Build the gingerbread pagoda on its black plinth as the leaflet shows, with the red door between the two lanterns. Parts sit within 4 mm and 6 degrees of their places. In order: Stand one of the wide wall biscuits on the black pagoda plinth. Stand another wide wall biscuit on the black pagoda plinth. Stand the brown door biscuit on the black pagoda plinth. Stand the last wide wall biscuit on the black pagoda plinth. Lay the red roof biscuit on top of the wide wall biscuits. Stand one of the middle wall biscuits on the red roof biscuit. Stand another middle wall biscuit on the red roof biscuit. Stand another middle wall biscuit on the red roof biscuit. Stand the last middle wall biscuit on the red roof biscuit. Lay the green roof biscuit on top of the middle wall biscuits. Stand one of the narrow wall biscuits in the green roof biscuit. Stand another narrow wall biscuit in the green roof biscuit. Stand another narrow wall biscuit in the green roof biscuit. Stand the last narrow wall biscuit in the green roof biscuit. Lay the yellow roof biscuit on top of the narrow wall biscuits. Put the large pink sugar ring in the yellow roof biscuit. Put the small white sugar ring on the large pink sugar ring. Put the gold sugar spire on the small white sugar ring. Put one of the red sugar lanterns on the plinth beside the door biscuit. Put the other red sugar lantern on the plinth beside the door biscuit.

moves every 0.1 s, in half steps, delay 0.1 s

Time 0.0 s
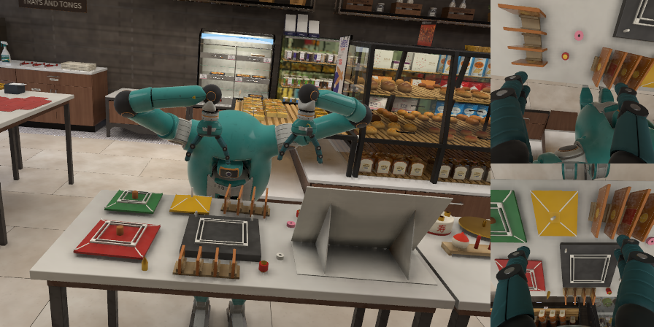C519 R479612601499600501600500506126t500425646i512574647m488574647e406568604 L564604603500600500400500493126t500575645i512426647m488426647e623569643

hold
R500494500e503510490 L500494500e501506492
R500478502498500500500e510518479 L500478502498500500500e502508478
R500460502e513512474 L500460502e501502472
R500448502e516500480 L500448502e497492470
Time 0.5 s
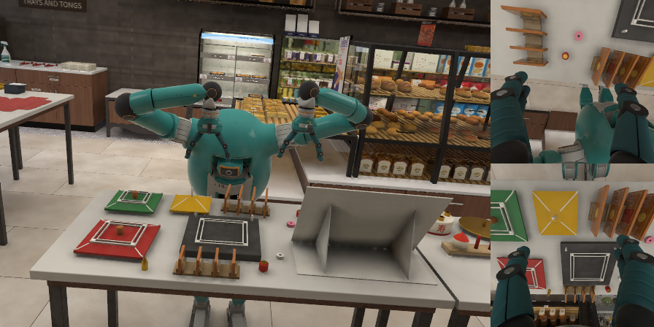C519 R479607602500600499600500506126t500425646i512574647m488574647e407570600 L564599603500600499400499493126t500575645i512426647m488426647e624570639

R500448500e515492486 L500448500e493490471
R500454500500500500500e513490491 L500454500500500500500e491492473
R500468498e510492495 L500468498e494486485
R500488496502500500500e509506493 L500486496502500500500e498486496
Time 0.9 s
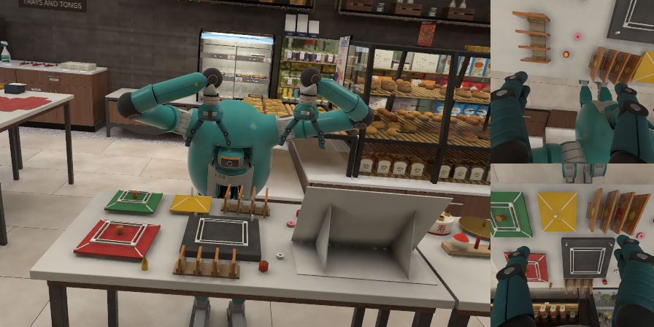C519 R479597602500600499600500506126t500425646i512574647m488574647e410568598 L564590604499600498400499493126t500575645i512426647m488426647e623568635

R500502496e509514493 L500502496
R500506498502500502500 L500506498
hold
R500498502
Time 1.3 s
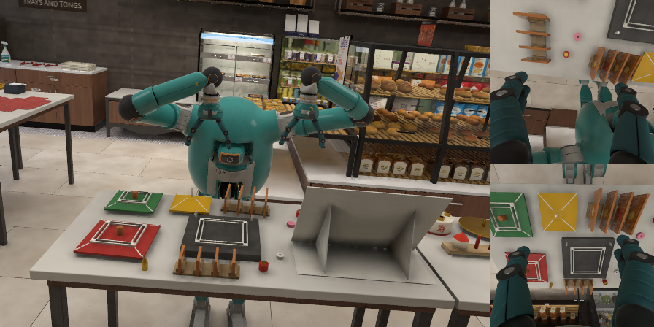C519 R479597601499600501600501506126t500425646i512574647m488574647e411570597 L564590603500600500400500493126t500575645i512426647m488426647e622566634

Rt500501500i500499500m500499500 Lt500499500i500501500m500501500
R507506505t500509500i500491500m500491500e502492502 L512496497500494500500t500491500i500509500m500509500
R518520514500502500500t500512500i500488500m500488500e502484504 L529494489500486500500t500488500i500512500m500512500
R533544525500506500500t500511500i500489500m500489500e508480503 L552508480500480500500t500489500i500511500m500511500e522496540
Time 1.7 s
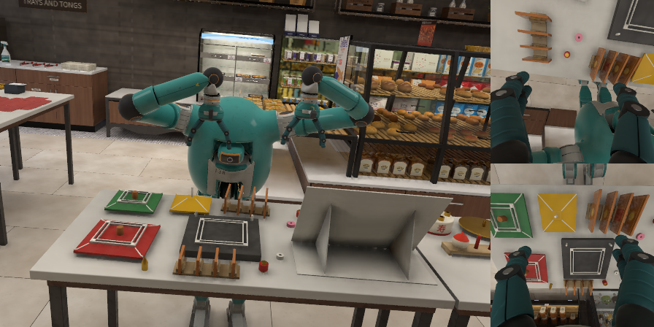C519 R480599603499600501600501505116t500433646i512566647m488566647e412568597 L567589602500600500401500488117t500568646i512434647m488434647e623566636

R543572530498508500500t500508499i500490499m500490499e519492494 L575532472500476500500t500491500i500511500m500511500e532500559
R548592535500510500500t500507500i500489500m500489500e534518482 L575544472500474500500t500493500i500511500m500511500
R552596535500512498500t500506500i500489500m500489500e542534475 L556544480498476500500t500494500i500511500m500511500
R548598535500512498500t500506500i500488500m500488500e552544474 L529534489498484500500t500494500i500511500m500511500
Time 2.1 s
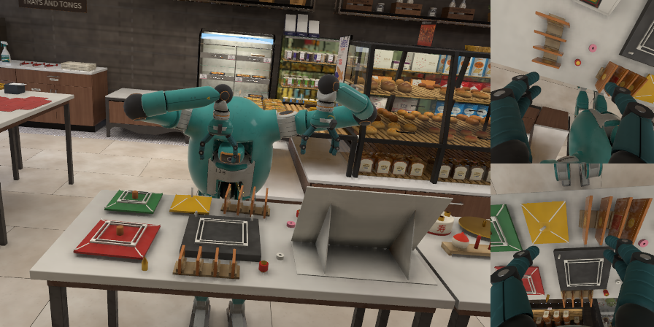C519 R489615609499600500600501499097t500441646i512555647m488555647e416568595 L581596597500600500404500472097t500559646i512445647m488445647e628566645

R546596535500510498500t500507500i500489500m500489500e556542478 L510514497t500494500i500511500m500511500
R539586530500508498500t500507500i500489500m500489500e548542483 Lt500493500i500511500m500511500
R526570519500506500500t500508500i500488500m500488500 Lt500492500i500511500m500511500
R515544510t500509500i500488500m500488500 Lt500491500i500512500m500512500
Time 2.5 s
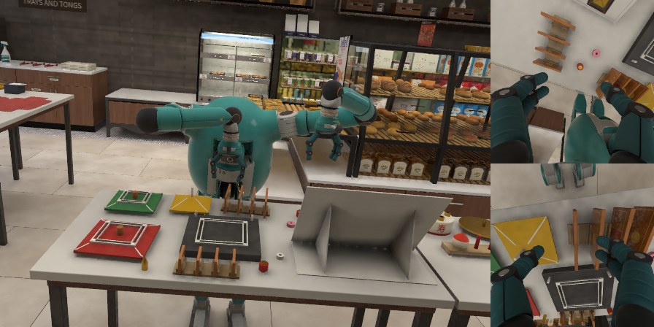C519 R499637616499600500600501491074t500450646i512540647m488540647e430580590 L583599596499600499406499467074t500550646i512459647m488459647e630567648

R504518504t500509500i500488500m500488500 L500500500t500491500i500512500m500512500
Rt500509500i500488500m500488500 Lt500491500i500512500m500512500
Rt500509500i500488500m500488500 Lt500491500i500513500m500513500
Rt500512500i500489500m500489500 Lt500489500i500506500m500506500
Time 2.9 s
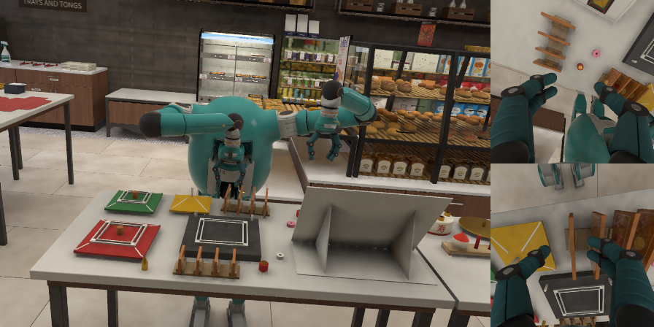C519 R499639617499600500600501491049t500460646i512527647m488527647e431581590 L583599596500600499405499467050t500540646i512473647m488473647e630567648

Rt500512500i500494500m500494500 Lt500488500i500506500m500506500
Rt500512500i500496500m500496500 Lt500487500i500504500m500504500
Rt500509500i500499500m500499500 Lt500497499i500502499m500502499
Rt500507498i500493498m500493498 Lt500492498i500508498m500508498
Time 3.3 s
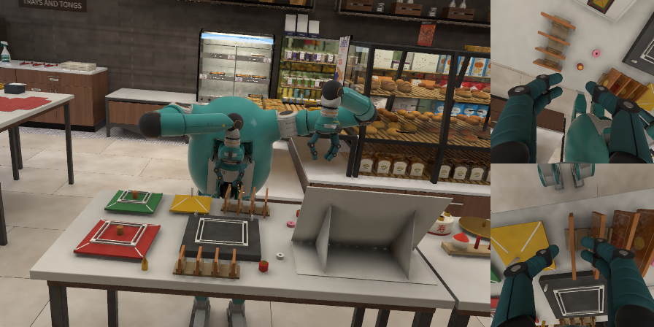C519 R499639617499600500600501491029t500474646i512520647m488520647e430581590 L583599596500600499405499467031t500527646i512479647m488478647e630567648

Rt500505500i500499500m500499500 Lt500495500i500501500m500501500
R500504500t500507498i500495498m500495498 Lt500489497i500506498m500506498
R500508500t500500501i500502501m500502501 Lt500500501i500498501m500498501
Rt500501500 Lt500500501
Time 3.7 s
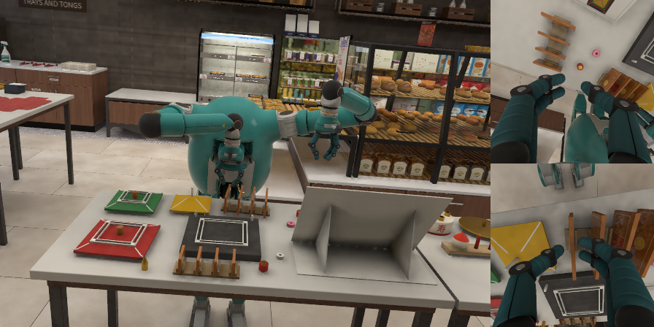C519 R499640616499600500600501491019t500480645i512516646m488516646e430582590 L583599596500600499405499467020t500519644i512483645m488483645e630567648

R500504502i500503501m500503501 Lt500502501
hold
R500502500
hold
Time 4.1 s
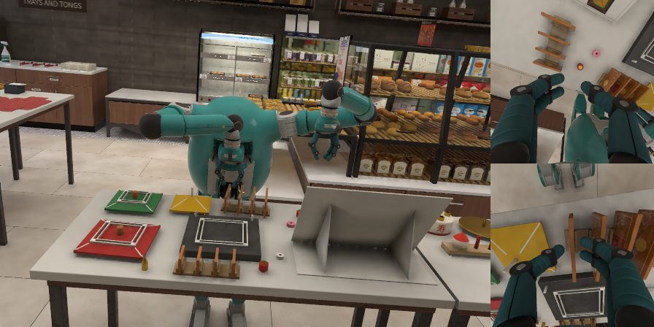C519 R499640617499600500600501491023t500479645i512519647m488519647e431582590 L583599596500600499405499467024t500521645i512480647m488480647e630567648

R500502500
R500502500
R500502500
R500502500
R500504500
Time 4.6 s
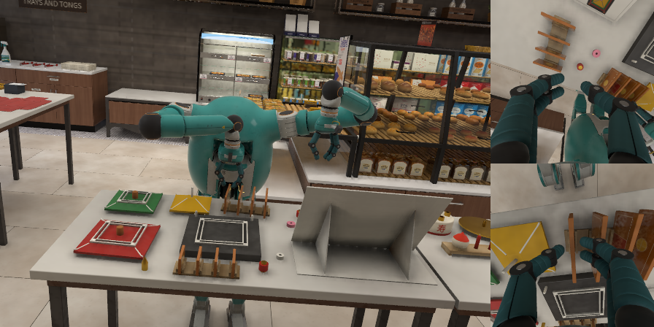C519 R499641617499600500600501491023t500479645i512519647m488519647e431583590 L583599596500600499405499467024t500521645i512480647m488480647e630567648

hold
R500504500t500504500i500495500m500495500
R500512500
R500520500t500504500i500495500m500495500
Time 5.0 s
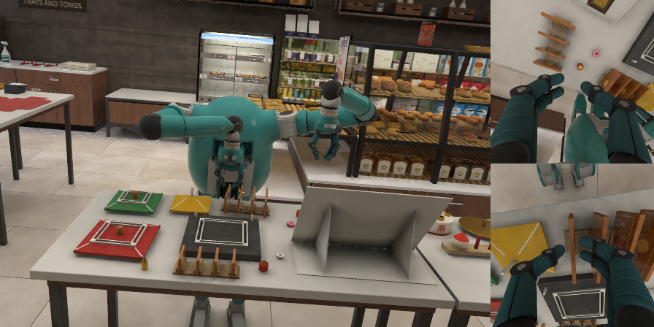C519 R499642617499600500600501491017t500482645i512516647m488516647e431584589 L583599596500600499405499467024t500521645i512480647m488480647e630567648

R500526500t500504500i500494500m500494500
R500526500t500504500i500495500m500495500
R500522500t500504500i500494500m500494500
R500514500t500504501i500494500m500494500
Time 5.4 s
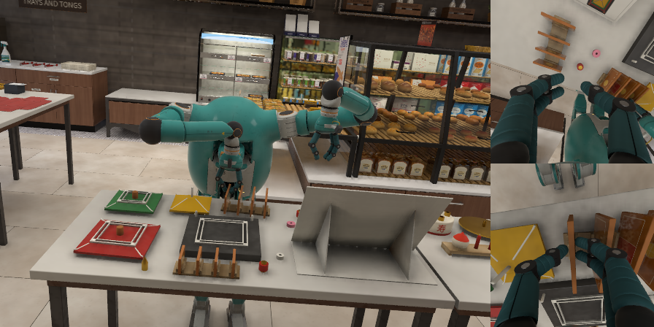C519 R499648617499600500600501491007t500486645i512511647m488511647e431587589 L583599596500600499405499467024t500521645i512480647m488480647e630567648

R500508500t500504501i500494500m500494500
Rt500503499i500497499m500497499
Rt500508496i500495497m500495497
Rt500513493i500492495m500492495
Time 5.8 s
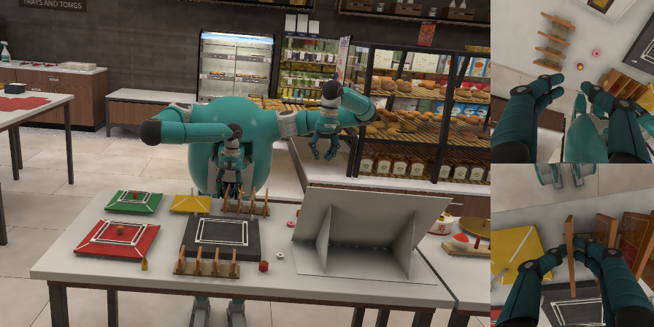C519 R499649617499600500600501491005t500487646i512508647m488509647e431588589 L583599596500600499405499467024t500521645i512480647m488480647e630567648

R500502500t500513493i500491495m500491495
R500498500t500513494i500490496m500489496
R500490500
R500478500
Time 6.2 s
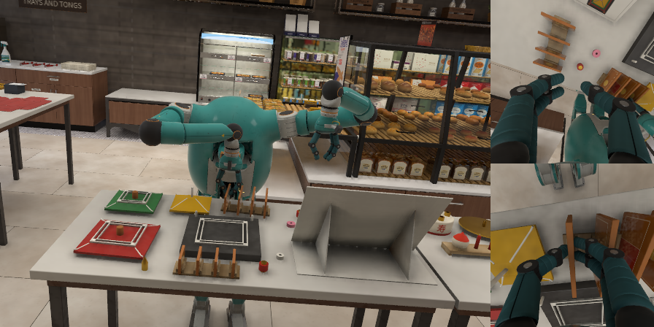C519 R499648617499600500600501491003t500488645i512508646m488508647e431587589 L583599596500600499405499467024t500521645i512480647m488480647e630567648

R500462500
R500454500
R500470500
R500490500
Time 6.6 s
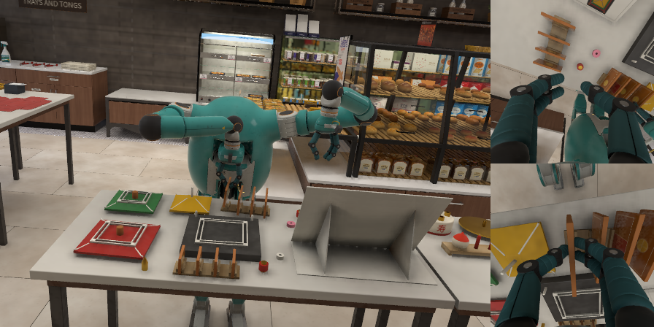C519 R500640617499600500600501491003t500488645i512508647m488508647e431583590 L583599596500600499405499467024t500521645i512480647m488480647e630567648

hold
hold
R495490472
R492480441500498500500
R488480411502496500500
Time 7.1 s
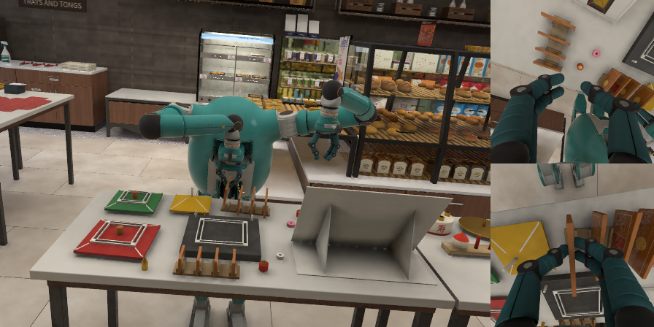C519 R499639612499600500600501491003t500488645i512508647m488508647e427582590 L583599596500600499405499467024t500521645i512480647m488480647e630567648

R486488389500496498500
R495494378500496498500e482500504
R509496378500494500500
R534494384500494500500
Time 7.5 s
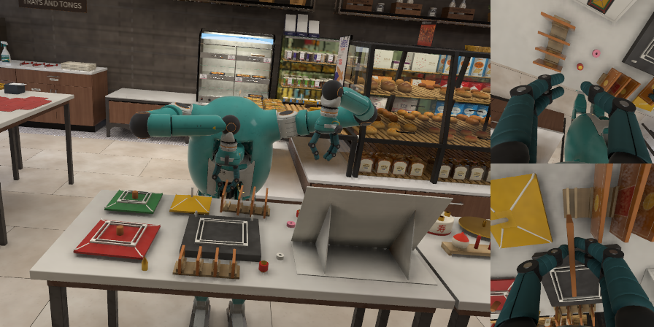C519 R497637592500600501600500494003t500488645i512508647m488508647e423582591 L583599596500600499405499467024t500521645i512480647m488480647e630567648

R555496390498494500500
R570498400498494498500
R575500411498494498500
R563508431
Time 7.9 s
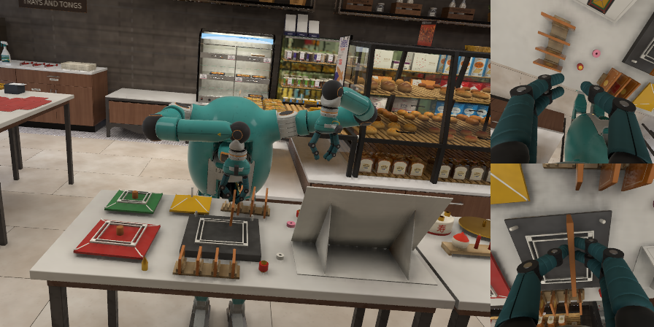C519 R507636568500600502600500499003t500488645i512508647m488508647e436583589 L583599596500600499405499467024t500521645i512480647m488480647e630567648

R547516449498498500500
R525512473
hold
hold
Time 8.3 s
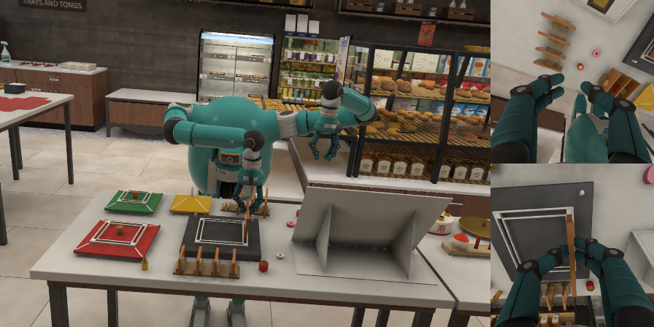C519 R517638556500600502600500501003t500488645i512508647m488508647e451585589 L583599596500600499405499467024t500521645i512480647m488480647e630567648

hold
R498506500499500494500
R494514501499500488500
R494514501
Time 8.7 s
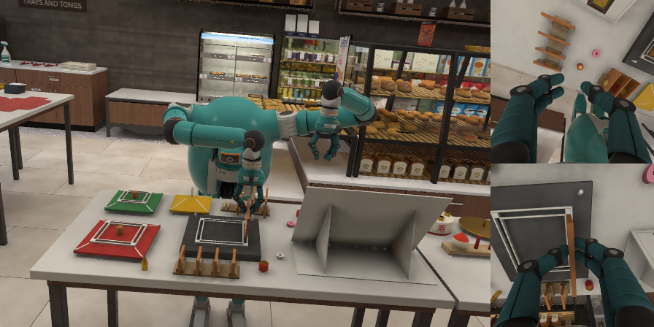C519 R517639556503600501600497500003t500488645i512508647m488508647e448586589 L583599596499600499405499467024t500521645i512480647m488480647e630567648

R498512500e492500499
R502510500502498500500
R502506500
R500504500
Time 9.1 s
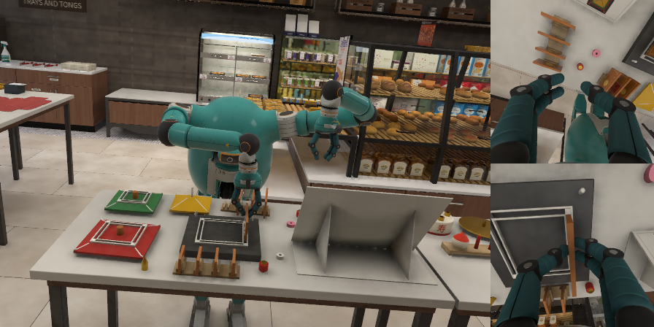C519 R517642556505600502600495501003t500488645i512508647m488508647e447587589 L583599596500600499405499467024t500521645i512480647m488480647e630568648

R500506500
R502506496
R501504494498500500500
R500508498494502499500
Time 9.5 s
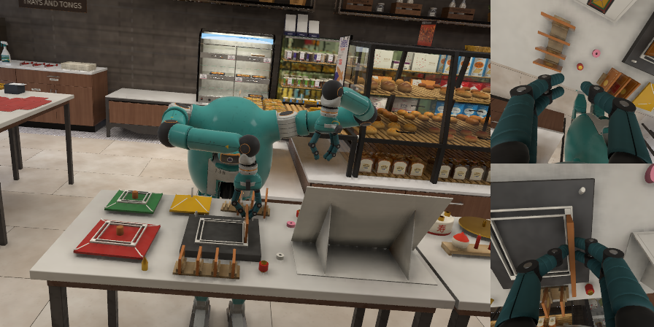C519 R517643555506600502600494501003t500488645i512508647m488508647e447588589 L583599596500600499405499467024t500521645i512480647m488480647e630568648

R498512504492502499500
R498510504494500501500
hold
hold
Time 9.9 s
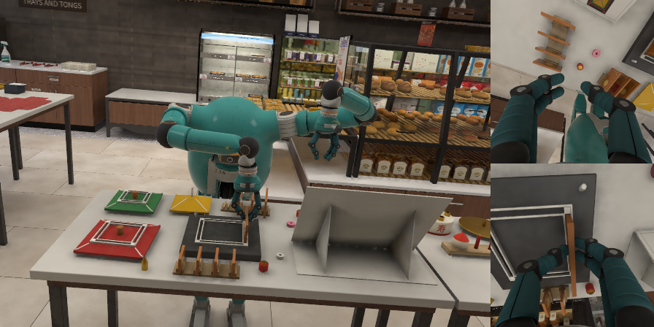C519 R517645556506600497600494501003t500488645i512508647m488508647e446588588 L583599596500600499405499467024t500521645i512480647m488480647e630568648

hold
R500500498t500510496i500493497m500492496
R500502498t500503499i500498499m500497499
R500502500t500499500i500501500m500501500
R500500500t500498500i500502500m500502500
R500494500t500497500i500503500m500503500
R500482500t500496500i500504500m500504500
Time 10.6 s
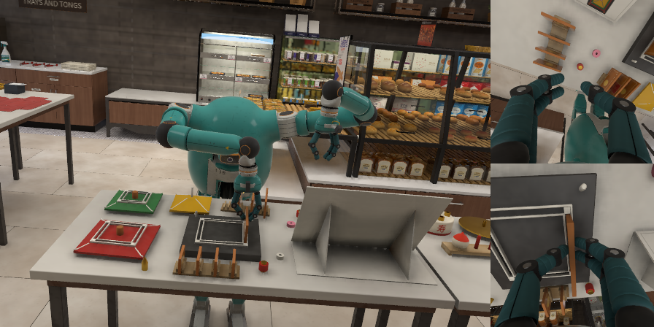C519 R517645556506600497600494501006t500487645i512510647m488510647e446588589 L583599596500600499405499467024t500521645i512480647m488480647e630568648

R500464500t500492500i500509500m500510500
R498452504t500495500m500508500
R497450526
R496454553
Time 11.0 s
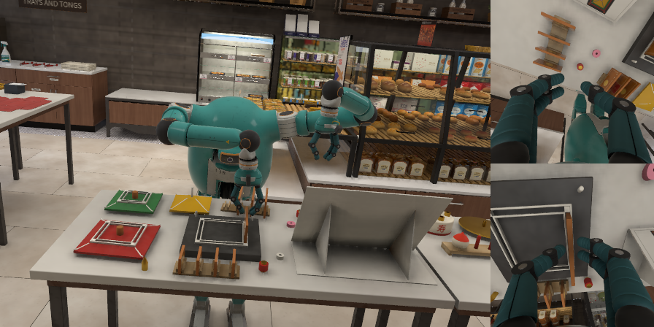C519 R517636557506600497600494501021t500480645i512518647m488518647e445584589 L583599596500600499405499467024t500521645i512480647m488480647e630568648

R495462581500502502500m500501499e474472503
R493468601502506504500e472470505
R492476612502506504500
R492490615503506506500
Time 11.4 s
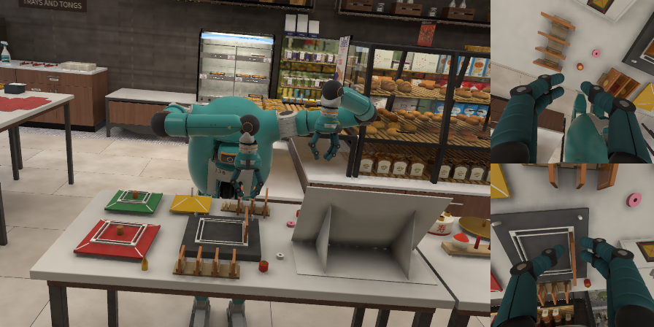C519 R515628575504600497600496498022t500480645i512519647m488519646e439578589 L583599596499600499405499467024t500521645i512480647m488480647e630567648

R490508614505506506500
R492520612504506504500
R491534608504506504500e510506499
R493542601504506504500
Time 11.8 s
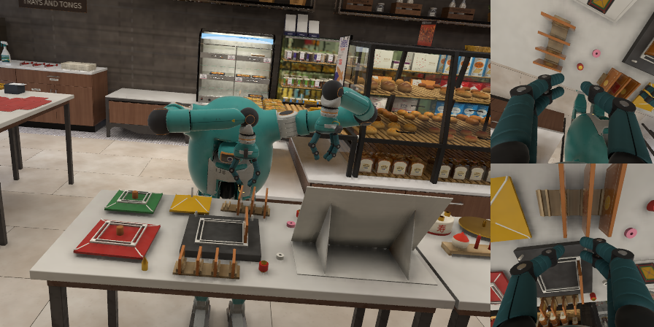C519 R513630600501600498600499494023t500480645i512519647m488519646e439578589 L583599596500600499405499467024t500521645i512480647m488480647e630567648

R494542579
R498536553502502502500
R499522524
R499508508
